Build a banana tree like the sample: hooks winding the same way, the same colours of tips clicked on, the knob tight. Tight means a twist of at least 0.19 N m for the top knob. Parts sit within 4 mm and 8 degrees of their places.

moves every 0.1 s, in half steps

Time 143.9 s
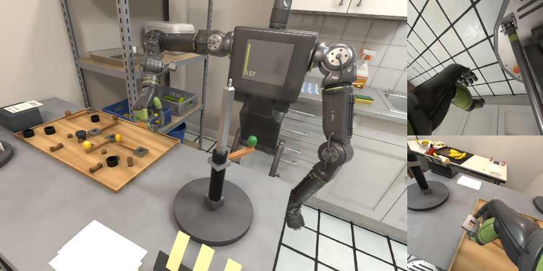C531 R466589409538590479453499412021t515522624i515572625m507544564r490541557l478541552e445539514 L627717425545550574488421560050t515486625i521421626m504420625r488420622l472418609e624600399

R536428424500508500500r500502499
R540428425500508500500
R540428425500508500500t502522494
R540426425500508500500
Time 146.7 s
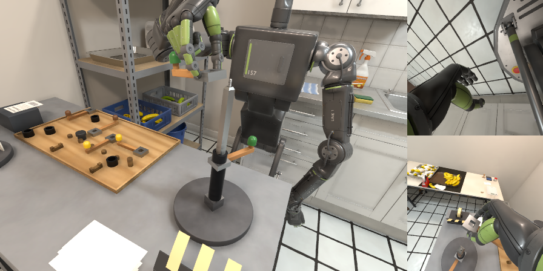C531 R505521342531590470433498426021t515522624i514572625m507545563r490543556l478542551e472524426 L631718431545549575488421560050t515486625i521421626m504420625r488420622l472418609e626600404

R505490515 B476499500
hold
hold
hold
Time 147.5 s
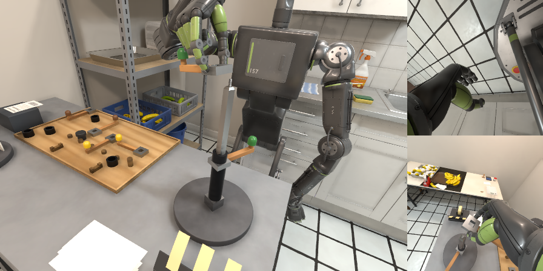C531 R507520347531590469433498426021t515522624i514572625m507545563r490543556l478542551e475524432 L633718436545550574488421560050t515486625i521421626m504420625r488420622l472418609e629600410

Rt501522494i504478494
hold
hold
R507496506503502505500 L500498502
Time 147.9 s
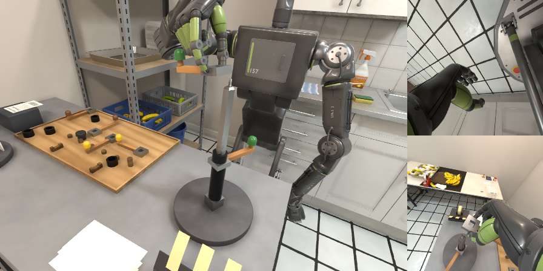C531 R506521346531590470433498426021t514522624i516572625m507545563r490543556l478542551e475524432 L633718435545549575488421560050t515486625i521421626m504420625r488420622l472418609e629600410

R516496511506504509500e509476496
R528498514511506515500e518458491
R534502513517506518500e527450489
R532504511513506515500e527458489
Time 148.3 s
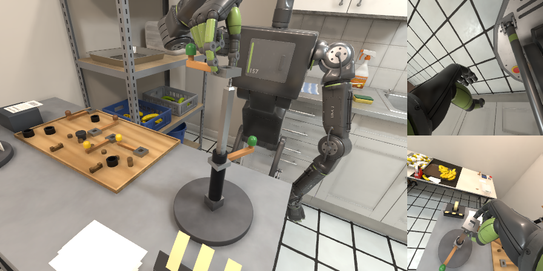C531 R512522348519596478430497428021t513523624i516572625m507545563r490543556l478542551e479516430 L633718436545550575488421560050t515486625i521421626m504420625r488420622l472418609e629600410

R522506511508504510500e515474495
R513514509505502505500t504522494e507490497
R505520507e498496502
R501526504e491502506 L500498502
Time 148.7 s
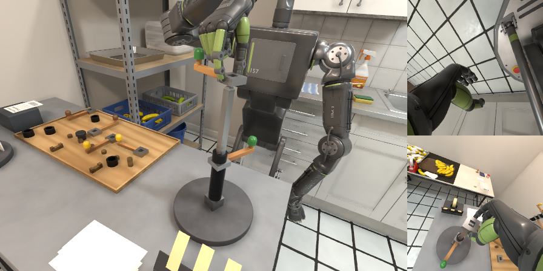C531 R515526349515597480429497430021t514522624i516572625m507545563r490543556l478542551e480513430 L633718436545549575488421560050t515486625i521421626m504420625r488420622l472418609e629600410

R499530504e489508506
R499542504
R500558502
R500578502
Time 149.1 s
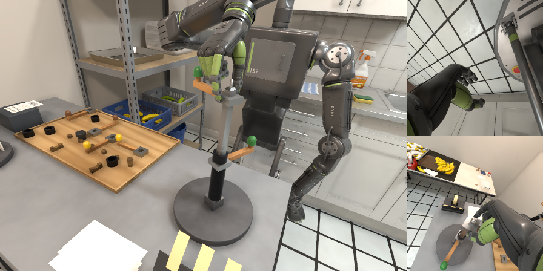C531 R515535349516597480429497430021t515522624i516572625m507545563r490543556l478542551e477518431 L633718436545550575488421560050t515486625i521421626m504420625r488420622l472418609e629600410

R498592502
R498596502
R500594502
R502582502
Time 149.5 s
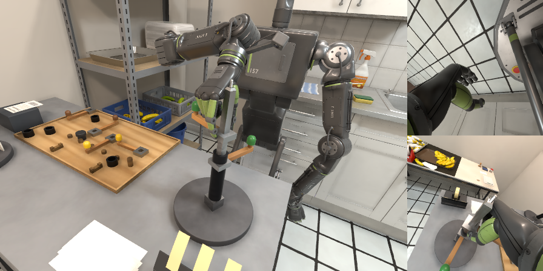C531 R515558349516597480429497430021t515522624i516572625m507545563r490543556l478542551e475530432 L633718436545549575488421560050t515486625i521421626m504420625r488420622l472418609e629600410

R500566502
R499540504t504522494i502478494
R500520502t503516496i501483496
Rt501506499i501494499
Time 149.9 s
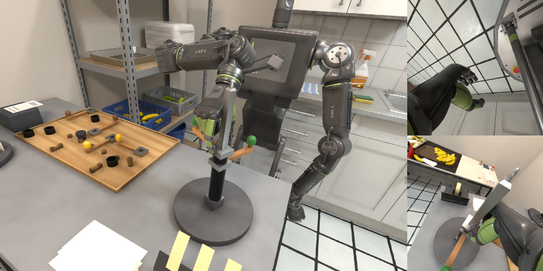C531 R514566349516597480429497430021t515522624i515572625m507545563r490543556l478542551e474537433 L633718436545550575488421560050t515486625i521421626m504420625r488420622l472418609e629600410

Rt499499500i501501500
Rt499497500i501503500
Rt499496500i500505500
Rt500492500i500508500m500499505r500498503l501498502
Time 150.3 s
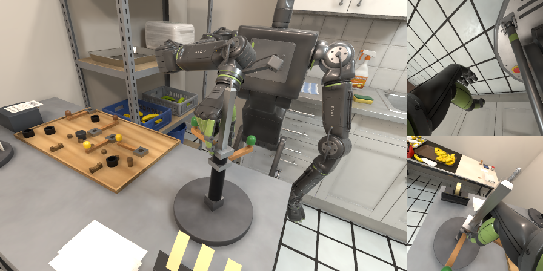C531 R515566349516597480429497430026t515519624i516575625m507545563r490543556l478542551e474537433 L633718436545549575488421560050t515486625i521421626m504420625r488420622l472418609e629600410

R499498504t500494500i499505500m500498507r500497504l501497503
Rm500498507r500499505l500499504
Rm500500506r500499503l500499503
hold
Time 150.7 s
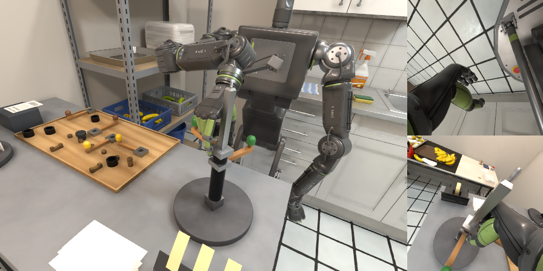C531 R515566349516597480429497430033t514513624i515580625m507543572r490541561l478539555e474537433 L633718436545550575488421560050t515486625i521421626m504420625r488420622l472418609e629600410

R500496502m500501503r500500502l500500502
Rr500500502l500500502
Rr500500502
Rr500500502l501500502
Rr500500502
Rr500500502l501500502
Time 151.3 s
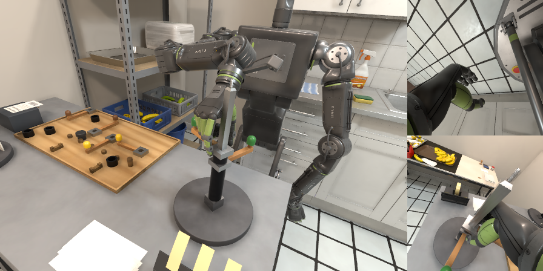C531 R515566349516597480429497430034t514513624i515580625m507544574r490540565l479539559e474537433 L633718436545549575488421560050t515486625i521421626m504420625r488420622l472418609e629600410

Rl500500501
R499498506
hold
hold
hold
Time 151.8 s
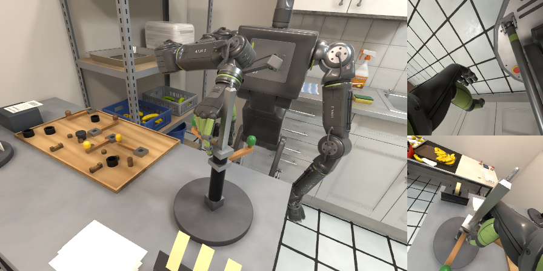C531 R514566349516597480429497430034t514513624i515580625m507544574r490540566l479539560e474537433 L633718436545549575488421560050t515486625i521421626m504420625r488420622l472418609e629600410

R497486505t501504500i501497500
R494474507t501511499i501490499m500500498r500500498l500500498
R493458513t501505500i501495500m499500500r499500500l501500500
R490446518t500498500i500502500m500500501r500500501l500500501
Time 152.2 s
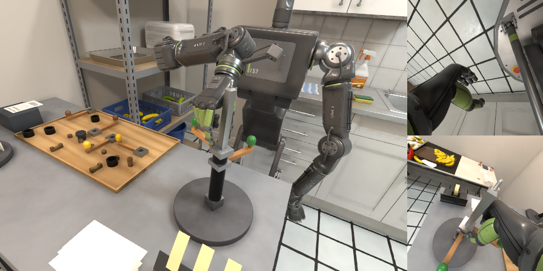C531 R513560351516597480429497429024t515520624i516574625m506544573r490540565l479539559e473535433 L633718436545549575488421560050t515486625i521421626m504420625r488420622l472418609e629600410

R482448529498504500500
R473462541498508500500i499503500
R462490555496512497500
R455516568496516497500e453512548
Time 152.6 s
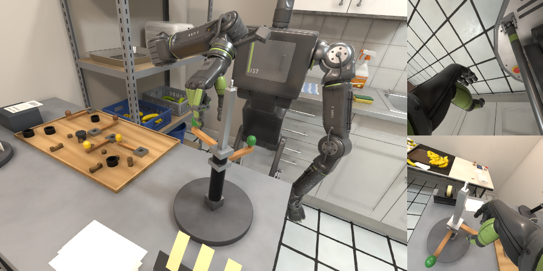C531 R507555360515596477424496435030t515515624i515578625m507544575r490540566l478539560e467532438 L633718436545549575488421560050t515486625i521421626m504420625r488420622l472418609e629600410

R449536577497520495500
R448546583495522495500
R446550585495524497500
R446550583495524497500
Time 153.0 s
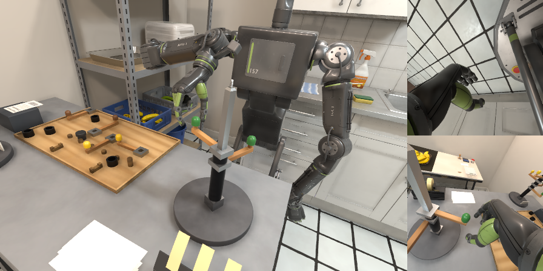C531 R495565378513595470414496449031t515515624i515578625m507544575r490540566l478539560e456539453 L633717436545549575488421560050t515486625i521421626m504420625r488420622l472418609e629600410

R447550581495524497500
R443550576496522497500e467520583
R435550568496522497500
R429550557495522497500
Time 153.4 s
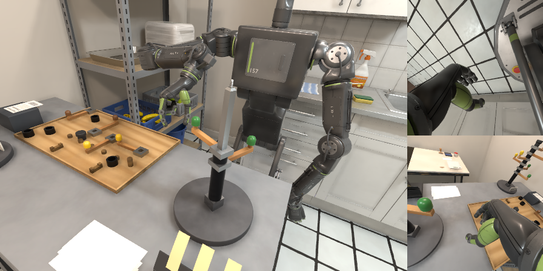C531 R482576393510593464407497464031t515515624i515578625m507544575r490540566l478539560e449545471 L633717436545550574488421560050t515486625i521421626m504420625r488420622l472418609e629600410

R420552543495524497500
R414550533494524499500
R410550529494522499500e492500570
R410550529494522499500e493494566
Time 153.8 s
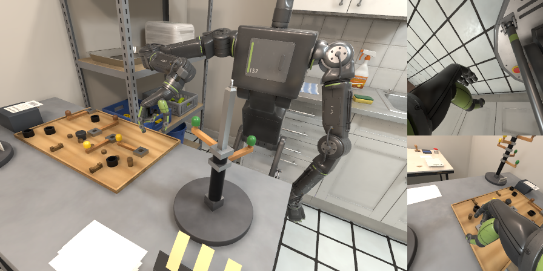C531 R465587399506591459402497479031t515515624i515578625m507544575r490540566l478539560e446547488 L633717436545549574488421560050t515486625i521421626m504420625r488420622l472418609e629600410

R408548528494524501500
R411548527494524501500
R419542524494520499500
R434536521494516499500
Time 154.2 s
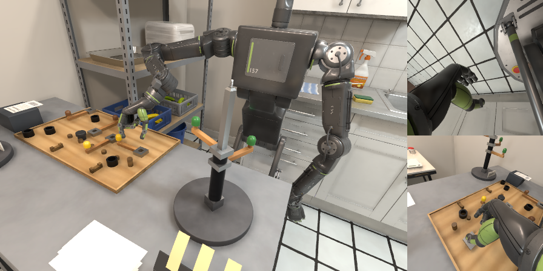C531 R443598404499589454400498497031t515515624i515578625m507544575r490540566l478539560e446547499 L633717436545549574488421560050t515486625i521421626m504420625r488420622l472418609e629600410

R454524515496512501500
R471514510498508502500
R487506503
R498500502500502500500
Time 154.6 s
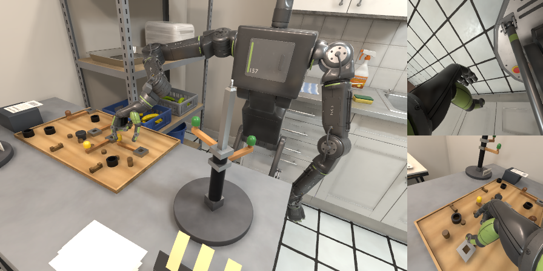C531 R437602406497588453400498502031t515515624i515578625m507544575r490540566l478539560e446548502 L633717436545550574488421560050t515486625i521421626m504420625r488420622l472418609e629600410

hold
hold
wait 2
R504496499
hold
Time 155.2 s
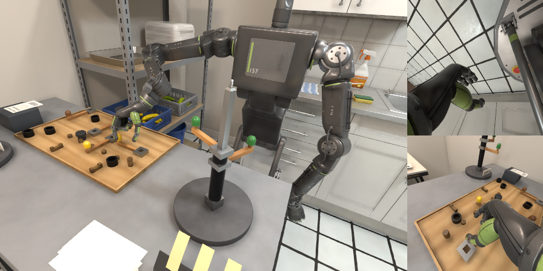C531 R437602406497588453400498503031t515515624i515578625m507544575r490540566l478539560e446548501 L633717436545549574488421560050t515486625i521421626m504420625r488420622l472418609e629600410

R504496499
hold
hold
hold
B504500500
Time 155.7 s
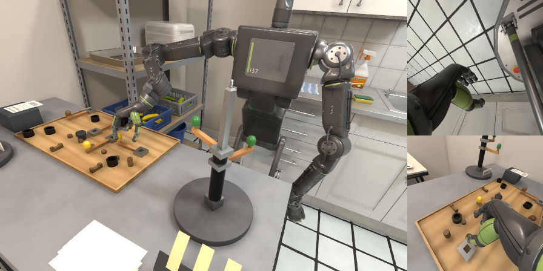C531 R438601406497588453400498502031t515515624i515578625m507544575r490540566l478539560e446548501 L633717436545549574488421560050t515486625i521421626m504420625r488420622l472418609e629600410

B514501500
B525501500
B529501500
B522501500
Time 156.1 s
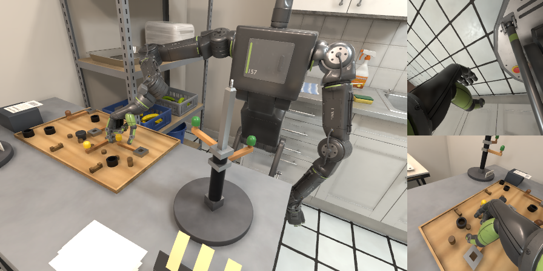C531 R434601398497588453400498503031t515515624i515578625m507544575r490540566l478539560e442548493 L629717428545550574488421560050t515486625i521421626m504420625r488420622l472418609e625600402

hold
hold
hold
hold
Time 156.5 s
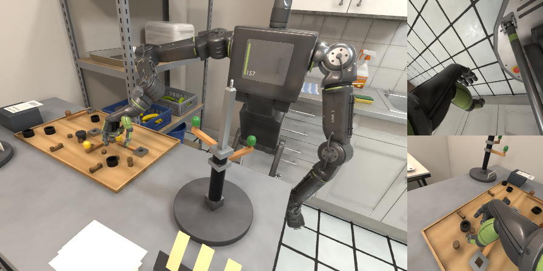C531 R433601396497588453400498502031t515515624i515578625m507544575r490540566l478539560e442548492 L628718426545549575488421560050t515486625i521421626m504420625r488420622l472418609e624600400

hold
hold
hold
hold
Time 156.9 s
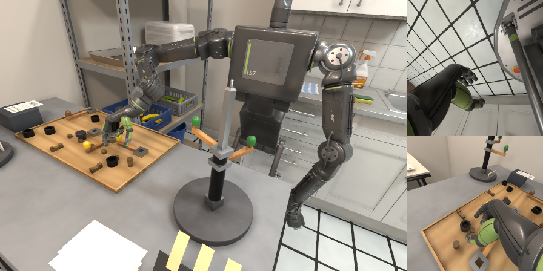C531 R433602396497588453400498502031t515515624i515578625m507544575r490540566l478539560e442548491 L628717426545549575488421560050t515486625i521421626m504420625r488420622l472418609e624600400

hold
R502504500
R499514494
R497528485
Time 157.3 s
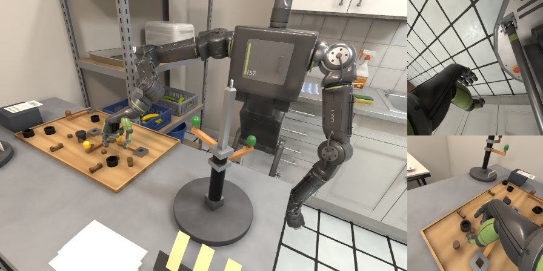C531 R433602396497588453400498503031t515515624i515578625m507544575r490540566l478539560e442549490 L628717426545550574488421560050t515486625i521421626m504420625r488420622l472418609e624600400

R494538480
R494540478
R495534483500502500500
R499522487
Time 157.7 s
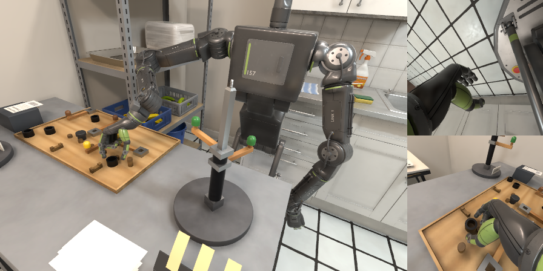C531 R431611391497588453400498503031t515515624i515578625m507544575r490540566l478539560e443553486 L628717426545549575488421560050t515486625i521421626m504420625r488420622l472418609e624600400

R502512492t500506500i500495500
R502506498
Ri500495500
Rt500504500i500496500
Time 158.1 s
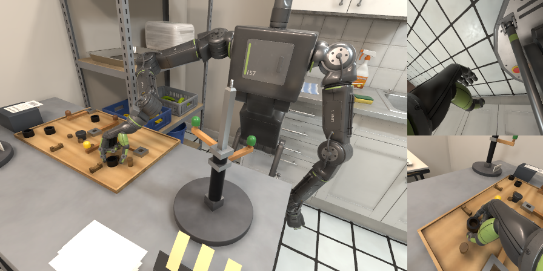C531 R431614390497588453400498503024t515520624i515574625m507544575r490540566l478539560e443555484 L628717426545550574488421560050t515486625i521421626m504420625r488420622l472418609e624600400

R502494500t500504500i500496500
R502496500i500496500
R502498500t500504500i500496500
Rt500501500i500499500
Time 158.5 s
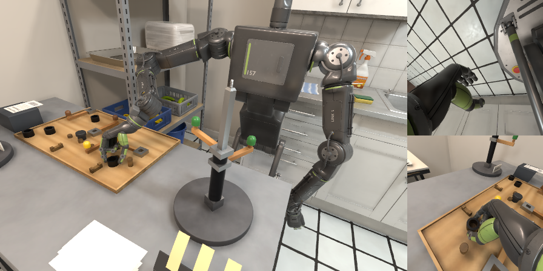C531 R431614390497588453400498503018t515524624i515570625m507544575r490540566l478539560e443555484 L628717426545549574488421560050t515486625i521421626m504420625r488420622l472418609e624600400

Rt500506499i501494499m500500499r500500499l501500499
Rt501511497i502489497m500500497r500500497l501500497
Rt501514497i502486497
Rt501513497m500500497r500500497l501500497
R502490500t501514497i501486497m500500497r500500497l501500497
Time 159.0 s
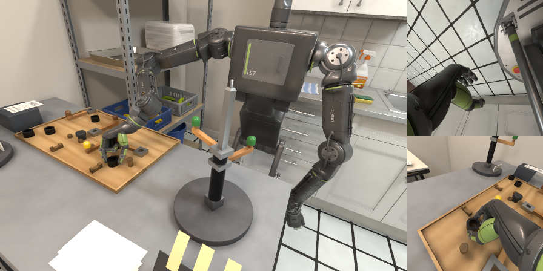C531 R431614390497588453400498503016t515525624i516569625m507544571r490540563l479539557e443555484 L628717426545549575488421560050t515486625i521421626m504420625r488420622l472418609e624600400

R502482500m500500497r500500497
R504466501m500500497r500500497l500500498
R508450500500496500500m500500497r500500497l500500498
R516432493500492500500e491472504
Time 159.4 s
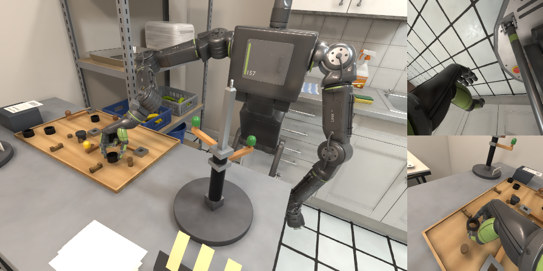C531 R432609389497588453400498503016t515525624i515569625m507544568r490540560l479539554e443553485 L628717426545549575488421560050t515486625i521421626m504420625r488420622l472418609e624600400

R528422485500486500500m500500497r500501498l500501498e490468500
R544420476500476500500
R555422471500468500500m500500497r499501498
R562424466500462500500
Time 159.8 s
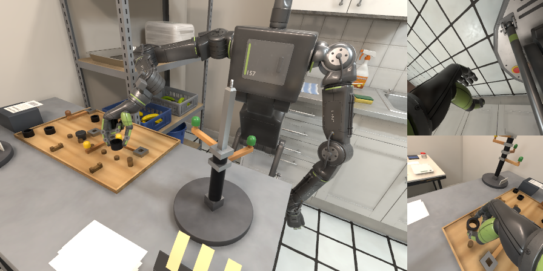C531 R440591385505588454401498486016t515525624i515569625m507544564r490541557l479540552e441547484 L628717426545549575488421560050t515486625i521421626m504420625r488420622l472418609e624600400

R567426461500460500500m500501498r499501499l500501499
R570426459498460500500
R571426462498460500500
R569426461500460500500r500502499l500501500e499476463
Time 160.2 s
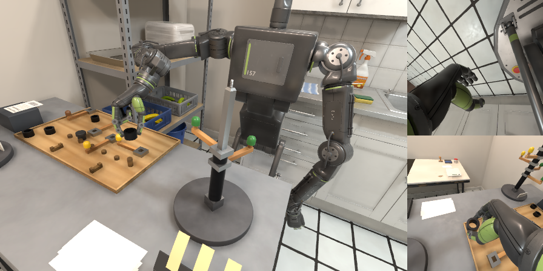C531 R455576376519588457410498457017t515525624i515569625m507545562r490542556l478541551e441543479 L628717426545549575488421560050t515486625i521421626m504420625r488420622l472418609e624600400

R569426461500460500500e500474459
R569426461500460500500e503476454
R569428461500460500500e507478448
R570426459498460500500e509476445
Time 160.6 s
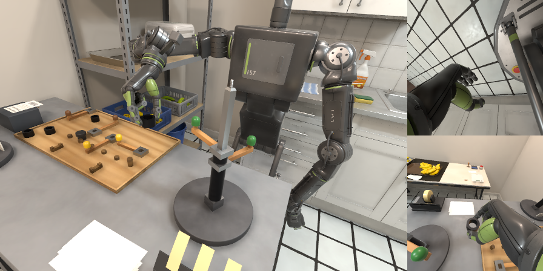C531 R470560368530589465427498432017t515525624i515569625m507545562r490543556l478542551e441538469 L628717426545549574488421560050t515486625i521421626m504420625r488420622l472418609e624600400

R570428459498460498500e512474443
R569426461500460498500e514470442
R569428461500460500500
R572426460498460500500
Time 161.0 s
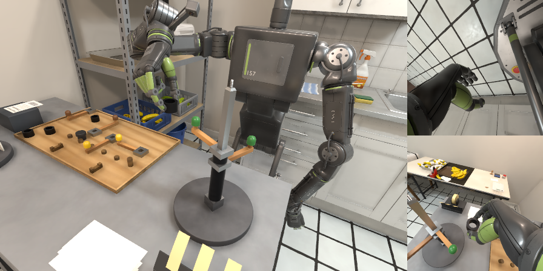C531 R486545359540588476451499413017t515525624i515569625m507545562r490543556l478542551e445532456 L628717426545550575488421560050t515486625i521421626m504420625r488420622l472418609e625600400

R572426460498460500500
R569426461500460500500
R569430461500462500500
R562436466498466500500
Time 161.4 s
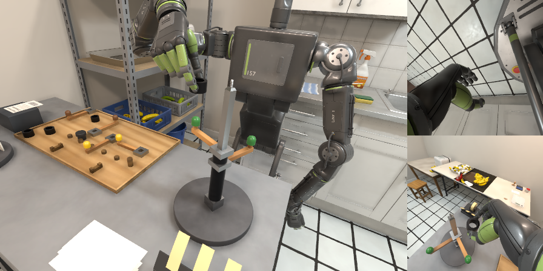C531 R499531352545588487475499403017t515525624i515569625m507545562r490543556l478542551e453525440 L628717426545549575488421560050t515486625i521421626m504420625r488420622l472418609e625600400

R553446472498470500500
R539460481500478500500
R525474489500486500500
R509486496
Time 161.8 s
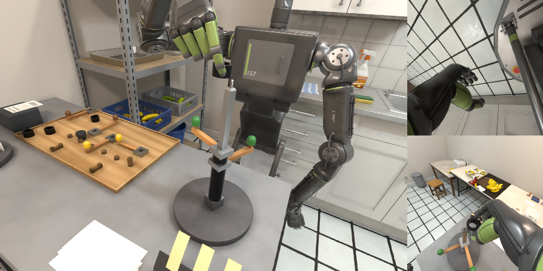C531 R510521346547588497497499400017t515525624i515569625m507545562r490543556l478542551e461519431 L628718426545549575488421560050t515486625i521421626m504420625r488420622l472418609e625600400

R502494500
R499498504498500500500
hold
hold
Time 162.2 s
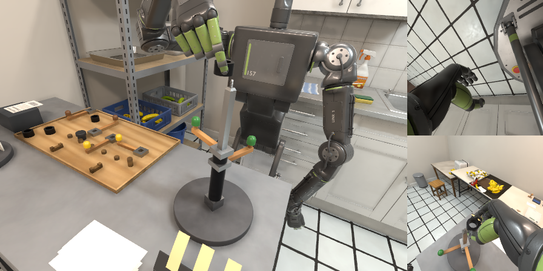C531 R510520345547588497497498400017t515525624i515569625m507545562r490543556l478542551e461519431 L628718426545549575488421560050t515486625i521421626m504420625r488420622l472418609e625600400

R507500506
R515502507498500502500
R520504510
R522508513
